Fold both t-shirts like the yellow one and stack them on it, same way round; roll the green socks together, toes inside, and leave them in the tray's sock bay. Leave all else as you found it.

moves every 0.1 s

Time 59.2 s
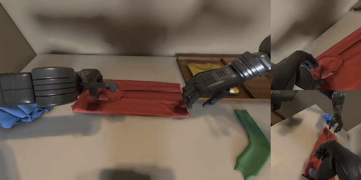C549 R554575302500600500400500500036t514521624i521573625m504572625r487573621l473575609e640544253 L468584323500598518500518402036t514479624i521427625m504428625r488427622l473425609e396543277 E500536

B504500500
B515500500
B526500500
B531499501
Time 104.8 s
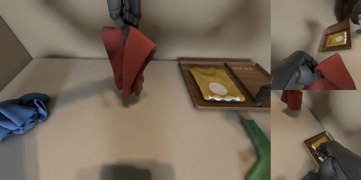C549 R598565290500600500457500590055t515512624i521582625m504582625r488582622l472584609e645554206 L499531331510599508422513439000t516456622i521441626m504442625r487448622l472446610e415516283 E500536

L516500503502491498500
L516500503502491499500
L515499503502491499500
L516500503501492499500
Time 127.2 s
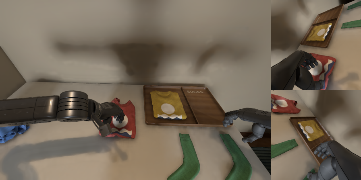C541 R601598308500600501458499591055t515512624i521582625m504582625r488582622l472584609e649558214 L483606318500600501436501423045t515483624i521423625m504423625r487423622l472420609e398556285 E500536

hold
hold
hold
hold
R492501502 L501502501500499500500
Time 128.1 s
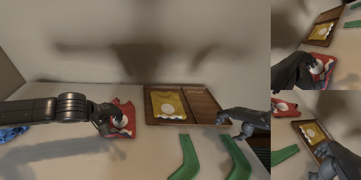C541 R592598309499600501459498591055t515512624i521582625m504582625r488582622l472584609e649557219 L482607318502600501439502421045t515483624i521423625m504423625r487422622l472420609e396557283 E500536

R469504506500500503500 L497506502500496498500
R467504506500500503500 L496506502499496498500
R466505506500500503500t500501500i500499500m500499500r500499500l500499500 L496506502499496498500
R464506506500501503500 L496507502500495498500
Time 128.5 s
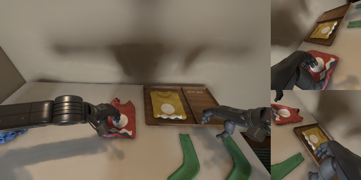C541 R578599312496600502459497591054t515512624i521581625m504582625r488582622l472584609e650555229 L480608319505600501444504417046t515484624i521423625m504422625r487422622l472420609e394559281 E500536

R463507506500501503500m500501500 L496507501500495498500
R461507506500501503500m500500501e487486573 L495507501500495498500
R460507506500501503500t500501500r500499500e482486577 L495507502500495498500i500499500l500499500
R460507506500502503500m500499500e476487580 L495507502500495498500
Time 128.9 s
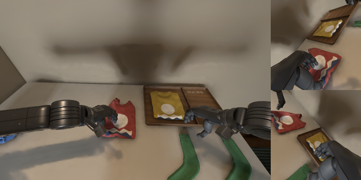C541 R562601314492600503461494592053t515513624i521581625m504582626r488581622l472583609e648553245 L477611320508600502450506413046t515484624i521423625m504422625r487422622l472420609e392561277 E500536

R460509506500502503500l500499500e471490581 L495508502500495498500
R460509506500502503500 L495508501500495497500
R459509506500502504500t500501500r500499500 L495507501500495497500
R460510506500502504500i500499500m500499500 L495508501500495498500
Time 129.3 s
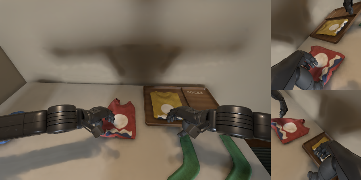C541 R544605316488599503464493593052t515513624i521581625m504581625r488581622l472582610e641552265 L474613321512599504457509410047t515484624i521422625m504422625r487422622l472420609e389563274 E500536

R461511506501503503500m501500500e448501576 L496507501500495498500
R462513506501503503500t500505500i499497500m500499500e443503572 L496507501500495498500
R463514505501503503500t500501500i499500500l500499500e439504567 L496507501500495498500
R465513505501503503500i500499500e439508560 L496506502500495498500
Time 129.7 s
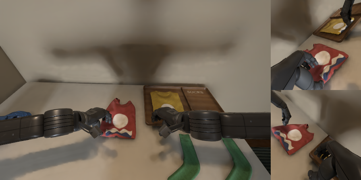C541 R528608318485599505468490594048t515516624i521579625m504580625r488580622l472582610e630555282 L471615321515599505464511407047t515484624i521422625m504422625r487422622l472420609e388564271 E500536

R467514505501503503500m500499500r500499500e437510554 L496507501500495498500
R468513505501503503500 L497506501500495498500
R470514504501503502500 L497506500500496498500
R472513504501503502500 L498506501500496498500
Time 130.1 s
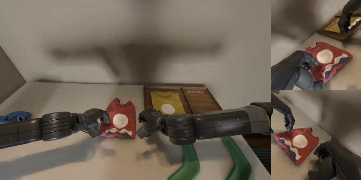C541 R514613320482598507472488595049t515515624i521579625m504579625r488579622l472581610e617560294 L469617322518598507471512405047t515484624i521422625m504422625r487422622l472420609e387565268 E500536

R474513503501503502500t500501500 L498506500500497499500t500501500r500499500
R477512503500503502500t500500501m500499500 L498505500500497499500
R480511503500502502500e446506525 L499505500501497499500
R488507502 L501504500
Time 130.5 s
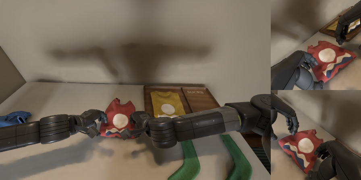C541 R503618321480598508476487596049t515515625i521579625m504578625r488579622l472581610e606565300 L467618323520598509476514404047t515485624i521422625m504422625r487421622l472420609e386566266 E500536

Rt500500499
Rt500500499
hold
hold
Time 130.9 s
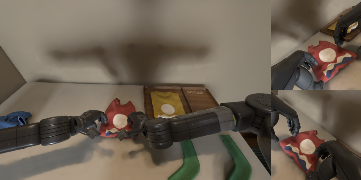C541 R502618321479597508476487596048t515515624i521579625m504578625r488579622l472581610e604565301 L467619323520598510476514404047t515485624i521422625m504422625r487421622l472420609e386567266 E500536

R502505502 L503506500
R501509502 L504509501
R501513502 L505513501
R501514502 L505514501
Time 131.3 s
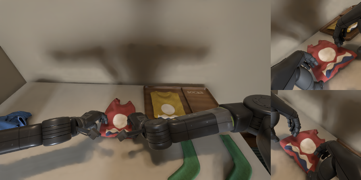C541 R502621322479597508476487596048t515515624i521579625m504578625r488579622l472581610e604567301 L467621323520598509476514404047t515485624i521422625m504422625r487421622l472420609e386568266 E500536

R501514502 L505515501
R500514501 L505514501
R501514501 L504514501
R501514501 L503514501
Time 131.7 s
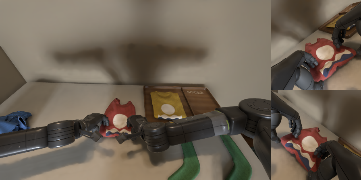C541 R501626322479597508476487596048t515515624i521579625m504578625r488579622l472581610e603570300 L468626324520598509476514404047t515485624i521422625m504422625r487421622l472420609e387571267 E500536

R502514501 L503514500
R502513500e468505512 L503513499
R502512500e469504512 L503512499
R502511500e469504512 L502511499
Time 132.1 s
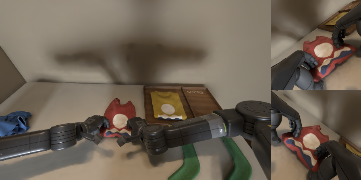C541 R501630322479597508476487596048t515515624i521579625m504578625r488579622l472581610e602572300 L468631324520598509476514404047t515485624i521422625m504422625r487421622l472420609e387573267 E500536

R502510501 L502510500
R502509501 L503509499
R502508500 L503508499
R502507500 L503507499m500499500
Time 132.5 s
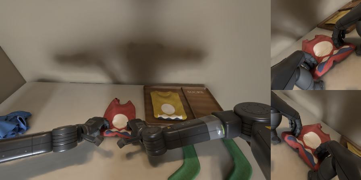C541 R501633322479597508476487596048t515515624i521579625m504578625r488579622l472581610e602574300 L468633324520598510476514404047t515485624i521422625m504422625r487421622l472420609e388574266 E500536

hold
R503504501
hold
Li499500500r501500500
hold
R502504501
Rt500500501
Rt500501500r500495500l500496500 Lt500499500i500501500r499504500l500504500
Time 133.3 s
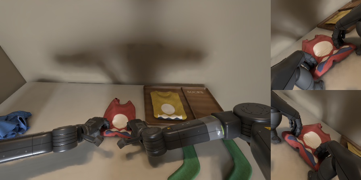C541 R501633322479597509476486596049t515515624i521579625m504578625r488579622l472581610e602574300 L468633324520598510476514404048t515484624i521422625m504421625r488421621l472420609e388574267 E500536

R502504502t501508500i500496500m500498500r500494500l500494500 L503506502t500493500i500504500m500502500r499506500l500505500
R502504503t501515498i500493499m500496499 Lt501486498i500508499m500504499
R502504504t502523495i499488498m500494499r500497500l500497500 L503505503t501477496i500512498m500506499l500502500e488489482
R502504503i499489499m500493500r500496500l500496500 L503505503t501482496i500511498m500507499r500504500l500504500
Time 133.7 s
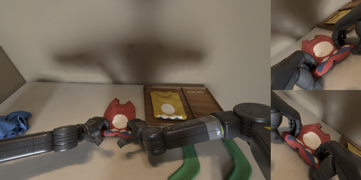C541 R501634323479597509476486596029t516529623i521572624m504575624r488573622l472575610e602574300 L468634325520598510476515404029t516471622i521429625m504424624r487427621l472424609e388574267 E500536

R502503503t501517495i500489498m500492499r500495500l500495500 L502504502t501483495i500511498m500508500r500505500l500505500
Ri500490498m500492499r500494500l500494500 L502504501t501488496i500509498m500508499r500506500l500506500
R503504502t500508498i500491498m500492499r500495500l500495500 L502504501i500508499m500508500r500505500l500505500
R502504502t500506499m500494500r500495500l500496500 L502505502t501493498i500508498r500505500l500505500
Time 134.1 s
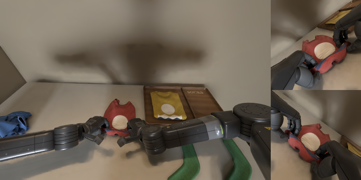C541 R501634324479597509476486596007t517543619i521564623m504567623r488567622l472569610e602574300 L468634326520597510476515404008t517458619i521437624m504432623r487433621l472431609e388574268 E500536

R502504503t500506498i500492498m500494499r500496500l500496500 L502505502i500508498m500506500r500504500l500504500
R502504503t500507498i500491498r500496500l500496500 L502505501t501491497i500508498m500506499r500504500l500504500
Rt500508497i500490497m500495499r500496500l500496500 L502505501t501490497i499509498m500506499r500504500l500503500
R502504502 L502505502l500503500
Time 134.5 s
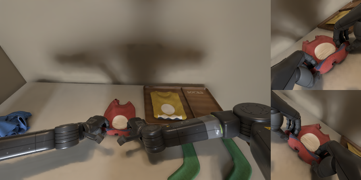C541 R500634325479597509476486596005t517544619i521563624m504564623r488563622l472564610e601574300 L468634327520597510476515404006t517458620i521438624m504435624r487437622l472436610e388574268 E500536

R502504503t500509497i499490498m500495500 L502505502t501489496i499510497m500505499r500503500
R502504503i499489497r500498500 L502505502t501488495i500511496m500506499r500503500l500502500
R503504503t500510496m500495499r500497500l501499500 L502505503r500503500l500502500
R503505503t500512496i500488496m500495499r500497500l501497500 L502505503i500511497
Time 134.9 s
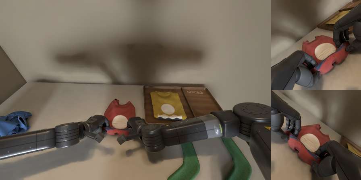C541 R500634326479597509476486596004t517543620i520563625m504562624r488561622l472563610e601574301 L469634328520597510476515404004t517458620i521439624m504438624r487439622l472439610e389574269 E500536

R503505504 L502505503
R502505504 L502506503t500487495m500505499r500502500
R502505504t500512495i500487496m500495499r500498500 L503506504i499512496l500501500
Ri500486496l500499500 Lt500486494m500505499
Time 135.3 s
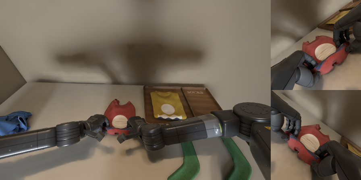C541 R500634327479597509476486596003t518543621i521563625m504561624r488559622l473560610e601574301 L469634329520597510476515404004t517458621i521439625m504439624r487442622l472440609e389574270 E500536

R503505503t500513495 Lr500501500l500502500
Rm500494498r500498499 Lt501485494i500512496r500501500
R503505502500501500500t500514494i499485495l500499500 Lm501505499
hold
Rm500494498r500498500 Li499513496r500502500
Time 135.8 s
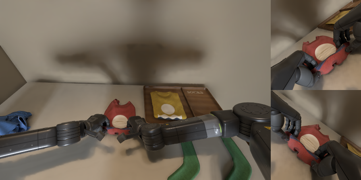C541 R500633327479597509477486596003t518543621i521562626m504560625r488557622l473558610e601574301 L469633329520597510476515404004t518459621i521440625m504440624r487443622l472442609e389574270 E500536

L502506501t500484494
Rl500499500 Lm500505498l500501500
Li499513495m500506498
Lt500483493
Li499514495r501502499
R503504502 L502505501
R503500503 L502501502l500501500
R503495504t500515494 L501495502499499500500
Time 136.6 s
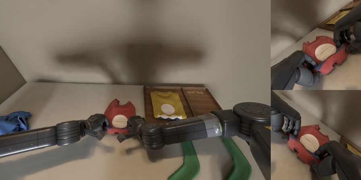C541 R500633327479597509477486596003t518543621i521562626m504560625r488557622l473557610e601574300 L469633329520598510476514404003t517458622i521440625m504440624r488444622l472443609e389573270 E500536

R503490505500501500500e473490514 L501490503499498500500
R503486505500502500500m500493497 L502487504
R503484504r500498499 L502485504500499500500m500507498
R503483504500501500500i499484494 L502484503500499500500t501483493
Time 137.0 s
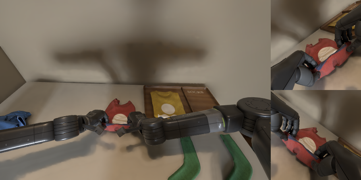C541 R501626328480597509479486597003t518543621i521563626m504561625r488556622l473557610e602570301 L468626330520597510478514403003t517458622i521440625m504440625r488445621l472443609e389571270 E500536

R504483505500501500500 L502483504
R504483506 L503483504499499501500t501482492i500515494r500501500l500501500
R503482507500501500500 L503482506i500515495r500502500
R503482508e472484514 L502482506e486483480
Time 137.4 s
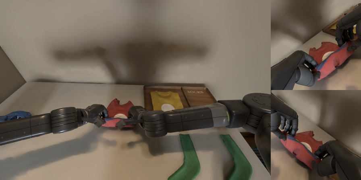C541 R501618331480597509480486597003t518543621i521563626m504561625r488556622l473557610e603566301 L468619332519598510480514403003t517458622i522440626m504440625r488445622l472444609e389568271 E500536

R503481508e472483513 L502481507500500500500e485483479
R503480509e472483513 L502480507m501507497e485484479
R503480510e472484513 L502480509t501481492i498515494
R503479511e472484513 L502480510
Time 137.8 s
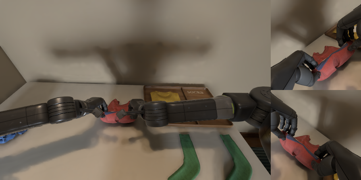C541 R502610334480598509480487597003t518543621i521563626m504561625r488556622l473557610e604560301 L468610336519598510480514403003t517458622i521440626m504440625r488446622l472444609e389563273 E500536

R503479512e471483513 L502479511
R503479512 L503479511m500508497l500501500
R503479512 L503479512
R503479513 L503480512i499516494
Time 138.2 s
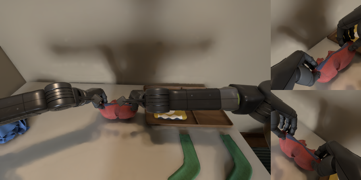C541 R502601339480598509480487597003t518543621i521563626m504561625r488556622l473557610e604555301 L468601341519598510480514403003t517458622i521440626m504441625r488446622l472445609e391559275 E500536

R503478513 L502480512r500501500
R503479514 L502479512
R503479514 L502480513
R503480515e469481512 L502481514
